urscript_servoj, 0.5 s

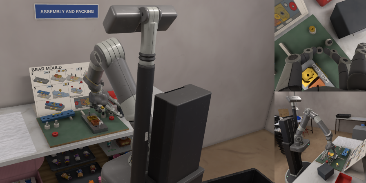R joints -36 24 -48 116 -20 35 136, 591 -157 58, 24 -42 -87, -81 -59 6, 21, tips 0 -23 176, 30 120 161, 0 21 178, -30 119 162. Torso joints 596. Base. Camera -639 730 812, 67 -63 -38, -66 -75 6
servoj([-0.6324, 0.4189, -0.8438, 2.0230, -0.3442, 0.6090, 2.3750])
rq_move(219)
set_thumb([0.000, -0.023, 0.176])
set_index([0.030, 0.120, 0.161])
set_middle([0.000, 0.021, 0.178])
set_ring([-0.030, 0.119, 0.162])
set_torso([0.596])
set_base([0.000, 0.000, 0.0000])

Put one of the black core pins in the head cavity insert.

servoj([-0.6272, 0.4270, -0.8388, 2.0281, -0.3344, 0.5932, 2.3792])
rq_move(249)
set_thumb([0.000, -0.014, 0.176])
set_index([0.030, 0.125, 0.157])
set_middle([0.000, 0.012, 0.178])
set_ring([-0.030, 0.124, 0.157])
set_base([0.000, 0.000, 0.0004])
